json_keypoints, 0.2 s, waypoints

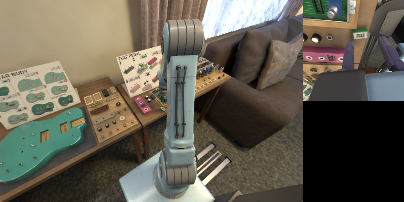R 416 -208 879, 0 1 -100, -95 -30 0, 45. Camera 6 143 1447, 58 -37 -73, -54 -84 0
{"arm": {"points": [415.8, -208.9, 999.4, 446.5, -198.4, 879.4, 384.8, -217.9, 879.4]}}

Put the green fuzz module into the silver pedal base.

{"arm": {"points": [411.8, -198.3, 982.4, 443.3, -190.5, 862.4, 380.1, -204.6, 862.3]}}
